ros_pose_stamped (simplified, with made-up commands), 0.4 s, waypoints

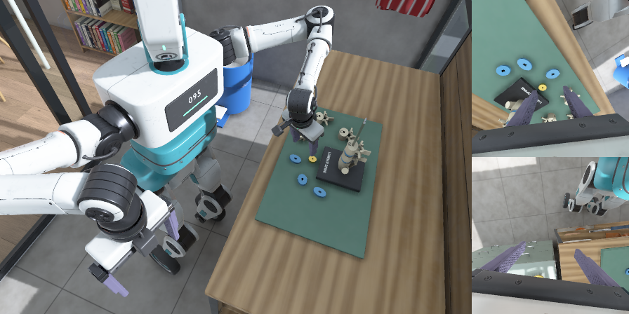R 347 -372 280, 0 0 -100, 0 100 0, 128. L 403 241 96, 9 32 -94, -97 25 0, 67. Base. Camera 600 -444 889, -35 50 -79, 80 60 2
right_pose: {position: {x: 0.3468, y: -0.3716, z: 0.2800}, orientation: {x: 0.000, y: -1.000, z: 0.000, w: 0.000}}
right_gripper: {position: 0.1280}
left_pose: {position: {x: 0.4034, y: 0.2408, z: 0.0957}, orientation: {x: -0.602, y: 0.780, z: 0.102, w: 0.135}}
left_gripper: {position: 0.0669}
base: {forward: 0.0000, left: 0.0000, turn_left: 0.000}

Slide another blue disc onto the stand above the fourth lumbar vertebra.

right_pose: {position: {x: 0.3469, y: -0.3713, z: 0.2800}, orientation: {x: 0.000, y: -1.000, z: 0.000, w: 0.000}}
left_pose: {position: {x: 0.3873, y: 0.2337, z: 0.0304}, orientation: {x: -0.679, y: 0.718, z: 0.107, w: 0.113}}
